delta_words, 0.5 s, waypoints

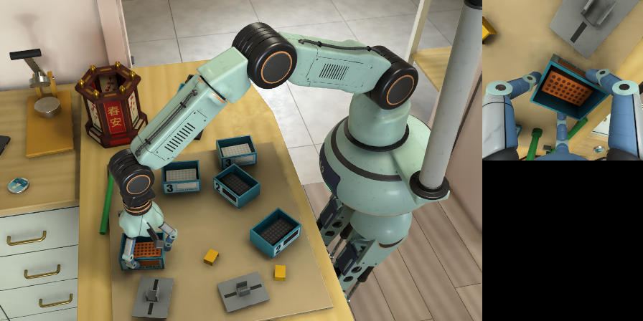R -212 995 718, 0 100 1, -100 0 -5, 79, tips 0 -45 146, 43 23 146, -43 23 146. Base. Camera 1046, 0 70 71, 100 -1 0

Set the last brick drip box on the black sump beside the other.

R up 31 away 3 close 15t500510499i480493497m520492497 B500500500
